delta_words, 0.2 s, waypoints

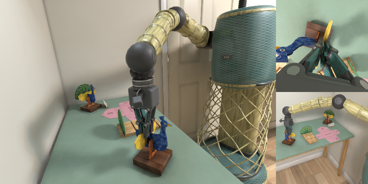R 8 259 426, 0 100 0, -85 0 53, 3. Camera 373, -2 29 96, 100 8 0

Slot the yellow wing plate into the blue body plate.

R right 0 tipaway 0 open 24
